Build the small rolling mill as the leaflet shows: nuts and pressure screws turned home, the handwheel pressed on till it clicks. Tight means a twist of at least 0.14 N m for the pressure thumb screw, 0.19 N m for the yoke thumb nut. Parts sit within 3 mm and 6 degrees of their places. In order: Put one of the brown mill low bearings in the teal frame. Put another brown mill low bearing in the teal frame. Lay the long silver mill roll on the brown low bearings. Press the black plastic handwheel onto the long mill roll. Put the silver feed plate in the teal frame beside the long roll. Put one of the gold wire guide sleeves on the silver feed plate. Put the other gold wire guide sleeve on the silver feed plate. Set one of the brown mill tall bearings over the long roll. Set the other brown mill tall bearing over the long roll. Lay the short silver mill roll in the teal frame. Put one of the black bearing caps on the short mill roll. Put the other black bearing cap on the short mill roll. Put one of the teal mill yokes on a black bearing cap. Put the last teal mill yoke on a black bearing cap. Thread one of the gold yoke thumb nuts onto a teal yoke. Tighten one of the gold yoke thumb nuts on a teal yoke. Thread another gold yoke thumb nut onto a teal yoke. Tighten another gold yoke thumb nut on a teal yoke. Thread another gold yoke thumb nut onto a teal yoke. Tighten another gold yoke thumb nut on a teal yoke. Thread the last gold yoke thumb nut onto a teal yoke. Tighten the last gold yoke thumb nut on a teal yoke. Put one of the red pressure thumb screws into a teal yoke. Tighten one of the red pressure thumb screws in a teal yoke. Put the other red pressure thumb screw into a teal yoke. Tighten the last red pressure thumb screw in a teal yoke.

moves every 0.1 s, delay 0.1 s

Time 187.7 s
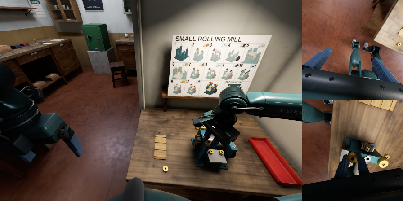C539 R555606312500600500472500596022e622538280 L436576286500600500599500513110e373512246

R499502500500557500500e501499500
R499502500500557500500
R499502500500556500500
R499502500500556500500
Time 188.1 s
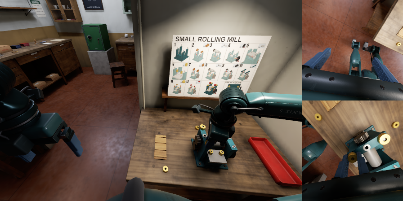C539 R555606312500600500550500586022e622538280 L436576286501600500599499513110e373512246

R499502500500556500500e499499501
R499502500500556500500
R499502500500556500500
R499502500500557500500
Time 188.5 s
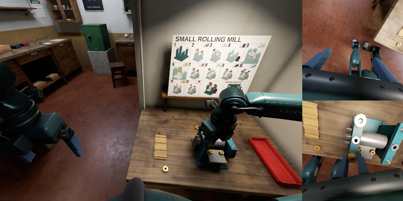C539 R555606312500600500597500523022e622538280 L436576286500600500599500513110e373512246

R499502500500556500500e500499500
R499502500500556500500
R499502500500556500500
R499502500500556501500
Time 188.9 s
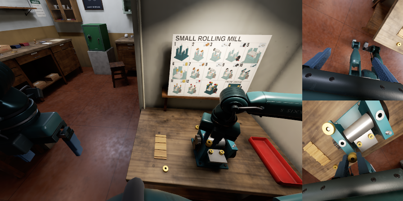C539 R555606312500600500584500445022e622538280 L436575286500600500599500513110e373512246

R499502500500557500500e501500500
R499502500500557500500
R499502500500553501500
R499502500500533501500
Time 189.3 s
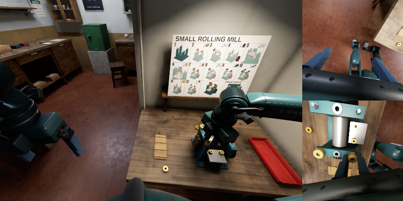C539 R555606312500600500517500401022e622539280 L436576286500600500599499513110e373512246

hold
R499502500500502500500
hold
hold
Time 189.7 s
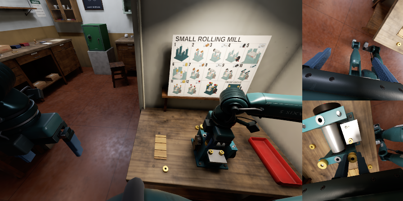C539 R555606312500600500488500401022e622539280 L436576286500600500599500513110e373512246

R500500500500500500500
hold
hold
hold
R500500500500500500510
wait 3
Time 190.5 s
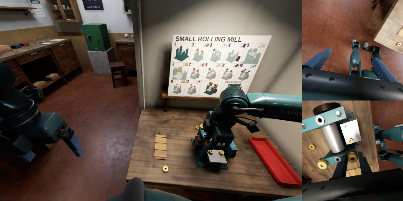C539 R555606312500600500488500401033e622539279 L436576286500600500599499513110e373512246

R500500500500498500500
R500501500500481500500
R499502500500459500500
R499501501500445500500
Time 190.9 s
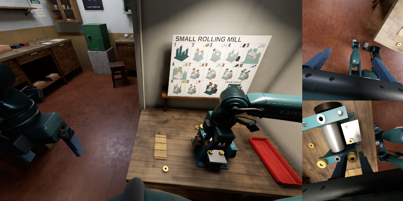C539 R555606312500600500498500400032e622539279 L436576286501600500599499513110e373512246

R500500501500441500500e499498501
R500500500500442500500
R500500500500442500500
R500500499500442500500
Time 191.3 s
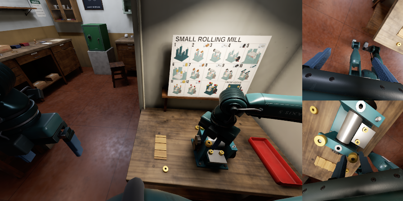C539 R555607312500600500571500430032e622539280 L436576286501600500599499513110e373512246

R500500500500442500500e500498500
R500500500500442500500
R500500500500441500500
R500500500500442500500
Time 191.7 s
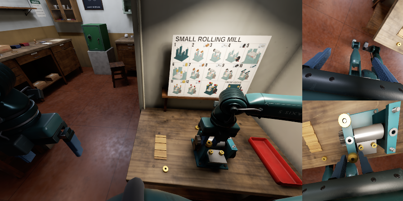C539 R555607312500600500600500507032e622539280 L436576286500600500599499513110e373512246

R500500500500442501500e500498499
R500500500500441501500
R500500500501442500500
R500500500500442500500
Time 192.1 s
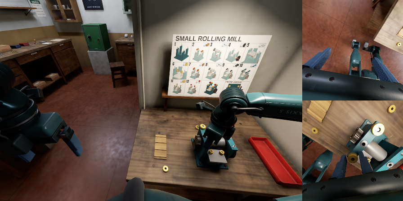C539 R555606312499600500561501579032e622538280 L436576286500600500599500513110e373512246

R500500500500442500500e499498501
R500500500500442500500
R500500500500442500500
R500500500500442500500
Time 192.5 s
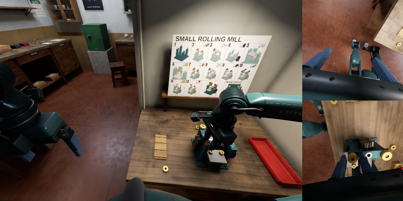C539 R555607312500600500481500598032e622539280 L436576286501600500599499513110e373512246

R500500500500442500500e500498500
R500500500500442500500
R500500500500442500500
R500500500500442500500
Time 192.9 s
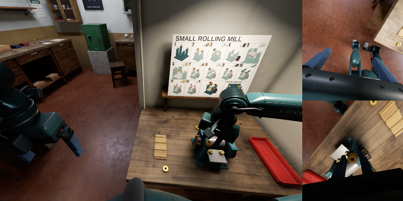C539 R555606312500600500414500551032e622538280 L436576286500600500599500513110e373512246

R500500500500442500500e499497501
R500500500500442500500
R500500500500443500468
R500501500500460500500
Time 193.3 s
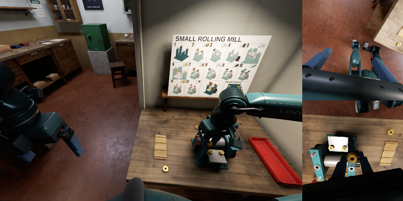C539 R555607312500600500405500470032e622538280 L436576286501600500599499513110e373512246

R500500500500483500500
R500500500
R500500500500502500500
R500500500500519500500
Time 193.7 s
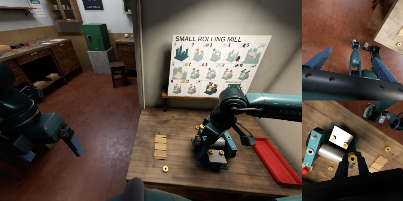C539 R555607312500600500422500438023e622539280 L436576286500600500599500513110e373512246

R500500500500542500500e500498500
R500500500500555500500
R499500500500557500500
R499500500500559500500
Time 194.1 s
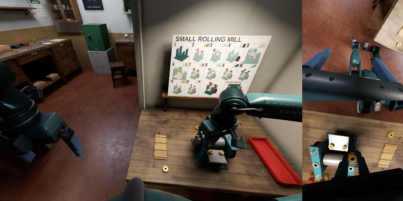C539 R555607312500600500401500483022e622538280 L436576286501600500599499513110e373512246

R499500500500558500500e499499501
R499500500500559500500
R499500500500559500500
R499500500500558500500
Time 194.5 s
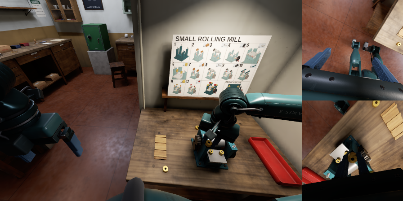C539 R555607312500600500422500563022e622538280 L436576286500600500599500513110e373512246

R499500500500558500500e499499501
R499500500500558500500
R499500500500558500500
R499500500500559500500
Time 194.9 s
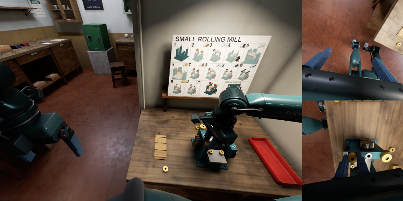C539 R555607312500600500495500600022e622539280 L436576286500600500599499513110e373512246

R499500500500559500500e499499501
R499500500500559500500
R499500500500558500500
R499500500500558500500
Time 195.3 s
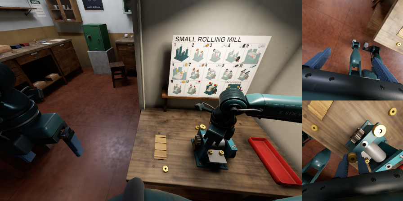C539 R555607312500600500572500569022e622539280 L436576286500600500599500513110e373512246

R499500500500558500500e499498501
R499500500500558500500
R499500500500558500500
R499500500500559500500
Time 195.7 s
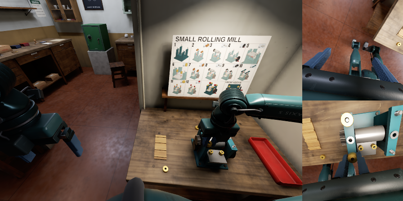C539 R555607312500600500600500493022e622539280 L436576286500600500599500513110e373512246

R499500500500559500500
R500500500500558500500e501498499
R500500500500558501500
R500500500500558500500
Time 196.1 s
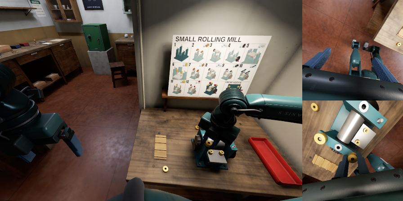C539 R555607312500600500560500420022e622540280 L436576286500600500599500513110e373512246

R500500500500557500500
R500500500500539500500
R500500500500518500500
hold
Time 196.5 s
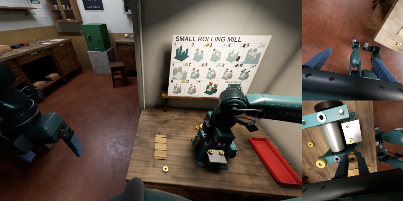C539 R555607312500600500490500400022e622540280 L436576286500600500599499513110e373512246

hold
R500500500500500500510
hold
hold
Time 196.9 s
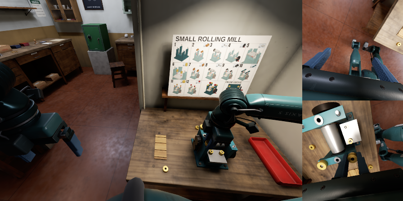C539 R555607312500600500487500401027e622540279 L436576286501600500599499513110e373512246

hold
R500500500500498500500
R500500500500481500500e500497500
R500500500500459500500
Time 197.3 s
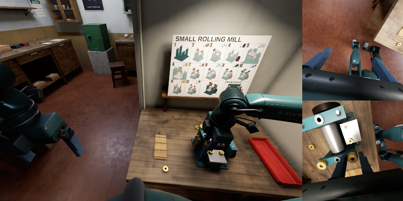C539 R555607312500600500490500400032e622540280 L436576286500600500599499513110e373512246

R500499501500445500500
R500500500500442500500
R500499500500441500500e500497500
R500499500500442500500
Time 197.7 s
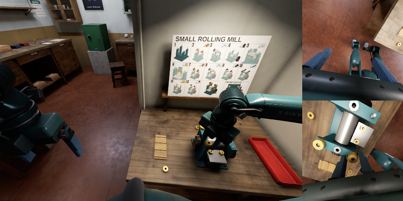C539 R555607312500600500563500422032e622540280 L436576286500600500599499513110e373512246

R500499501500442500500
R500500500500441500500
R500500500500442500500
R500500500500442500500e500497500
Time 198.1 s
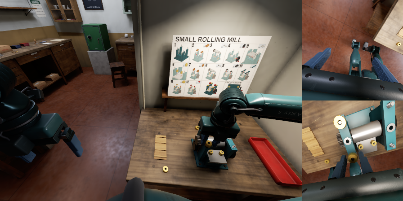C539 R555607312500600500600500495032e622540280 L436577286500600500599499513110e373512246

R500500500500442501500
R500499500500442501500
R500500500500442500500
R500500500500442500500e498498502
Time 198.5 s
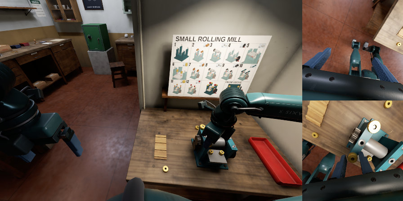C539 R555606312499600499570501571032e622539280 L436576286500600500599500513110e373512246

R500500501500441500500
R500500501501442500500
R500500500500442500500
R500500499500441501500e500498499
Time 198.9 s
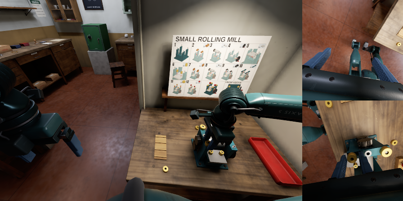C539 R555607312500600500492500600032e622539280 L436576286501600500599499513110e373512246

R500500500500442501500
R500500500500443500500
R500500500500442500500
R500500500500442500500e500498500
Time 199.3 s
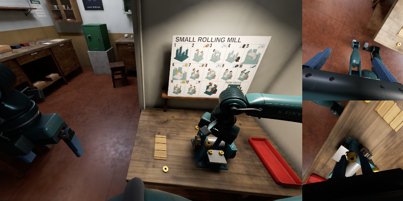C539 R555607312500600499421500561032e622539280 L436577286501600500599499513110e373513246

R500500500500442500500
R500500500500442500500
R500500500500441500500
R500500500500443500468e499498501
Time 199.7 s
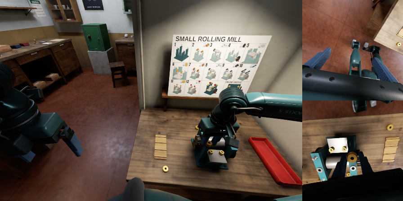C539 R555607312500600499402499481032e622539280 L436576286500600500599499513110e373512246

R500500500500461500500
R500500500500483500500
hold
R500500500500502500500
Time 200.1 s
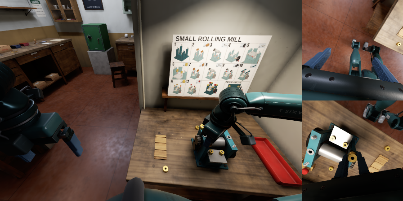C539 R555606312500600499421499439023e622538280 L436576286501600500599499513110e373512246

R500500500500519500500
R500500500500541500500
R500500500500555500500
R500500500500558500500e501499499
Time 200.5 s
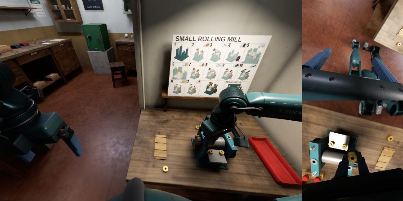C539 R555606312500600500404500473022e622538280 L436576286500600500599500513110e373512246

R500500500500558500500
R500500500500558500500
R499500500500558500500
R499500500500558500500e500498500
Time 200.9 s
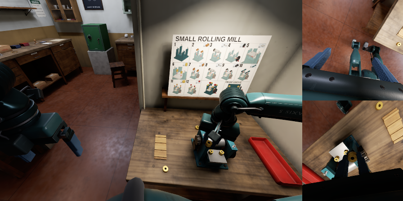C539 R555607312500600500416500554022e622539280 L436576286500600500599500513110e373512246

R499500500500559500500
R499500500500559500500
R499500500500558500500
R498500501500558500500e499500502
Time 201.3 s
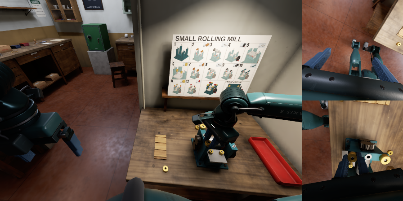C539 R555606312500600500485500599022e622539279 L436576286500600500599500513110e373512246

R498500501499559500500
R498500501500558500500
R498500501500558500500e498498502
R499500502500558500500
